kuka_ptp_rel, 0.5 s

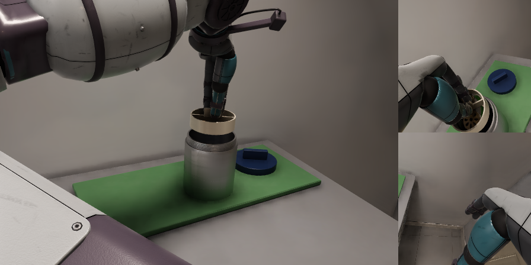R joints 120 52 -38 119 -106 115 -128, 645 -255 329, 0 0 -100, 100 0 0, 119, tips 21 -14 152, 30 130 154, 6 130 155. L joints 145 64 -92 114 75 -74 50, 747 284 199, 4 0 -100, -100 5 -4, 2, tips 21 -45 153, 29 -66 155, 6 -68 154. Torso joints 291. Base. Camera 79 342 423, 92 -4 -39, -2 -100 5

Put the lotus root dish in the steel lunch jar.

L: PTP_REL {A1 -0.61, A2 0.17, A3 -0.09, A4 0.31, A5 -0.59, A6 0.42, A7 0.28}
L: GRIP(0.2)
